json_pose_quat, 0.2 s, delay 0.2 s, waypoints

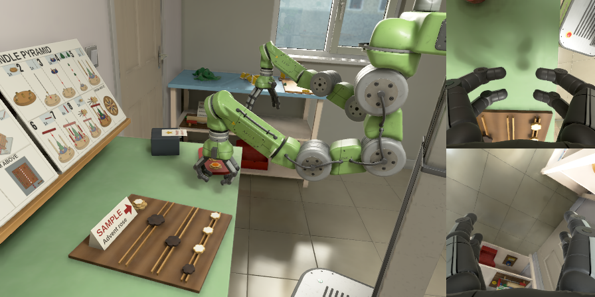R 594 -330 130, 0 0 -100, 60 80 0, 126, tips 18 -74 147, 18 74 147, -18 74 147, -18 -74 147. L 480 274 43, 1 -1 -100, -97 -25 0, 39, tips 19 27 130, 18 -27 130, -18 -27 130, -18 27 130. Base. Camera 25 1065 566, 44 -80 -41, -86 -50 5
{"right": {"position": [0.594, -0.330, 0.130], "rotation": [0.000, 0.318, 0.948, 0.001], "gripper": 0.126, "thumb": [0.018, -0.074, 0.147], "index": [0.018, 0.074, 0.147], "middle": [-0.018, 0.074, 0.147], "ring": [-0.018, -0.074, 0.147]}, "left": {"position": [0.480, 0.274, 0.043], "rotation": [0.001, 0.792, -0.611, 0.004], "gripper": 0.039, "thumb": [0.019, 0.027, 0.130], "index": [0.018, -0.027, 0.130], "middle": [-0.018, -0.027, 0.130], "ring": [-0.018, 0.027, 0.130]}, "base": [0.000, 0.000, 0.000]}

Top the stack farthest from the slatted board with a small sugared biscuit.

{"right": {"rotation": [0.001, 0.316, 0.949, 0.000]}, "left": {"position": [0.424, 0.362, 0.039], "rotation": [-0.001, 0.806, -0.592, 0.000], "index": [0.018, -0.028, 0.130]}}
